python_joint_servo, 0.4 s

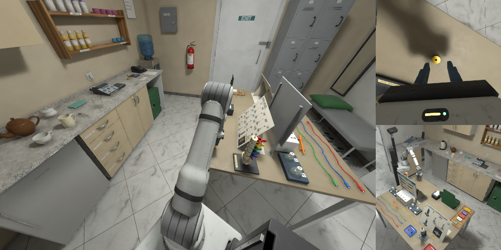R joints 75 42 98 0 40 50, 209 -544 62, 1 -1 -100, 82 -58 1, 42. Torso joints 501. Base. Head -52 39. Camera -24 82 743, 47 -61 -63, -79 -61 0
arm.servo_j([1.306, 0.730, 1.712, 0.007, 0.691, 0.873])
arm.gripper.move(0.042)
torso.move(0.501)
base.move(0.000, 0.000, 0.000)
head.move(-0.910, 0.686)

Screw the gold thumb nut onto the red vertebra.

arm.servo_j([1.307, 0.739, 1.716, 0.005, 0.681, 0.859])
head.move(-0.912, 0.687)
